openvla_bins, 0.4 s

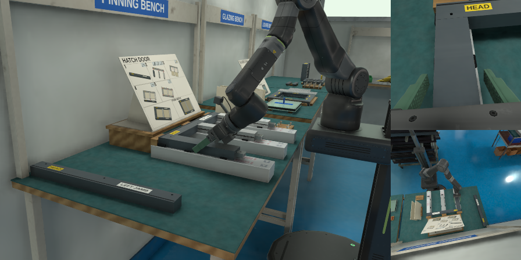R 25 52 1103, -68 54 49, 44 -24 87, 83. Base. Camera 1202, 4 -96 -28

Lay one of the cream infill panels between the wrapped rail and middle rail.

134 115 122 128 128 128 192 128 128 128
